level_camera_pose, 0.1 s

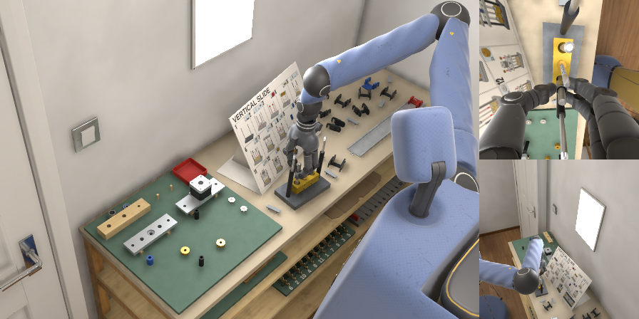R 269 1362 1421, -1 100 -5, 66 -3 -75, 8, tips 0 -16 176, 15 15 178, -15 16 178. Base. Camera 2334, 4 68 73, 100 -6 0
R567840605499600495566497425008t500500500i500500500m500500500 B500500500

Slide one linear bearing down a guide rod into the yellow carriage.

R567846605498600495566497425000t500507497i500495498m500493497
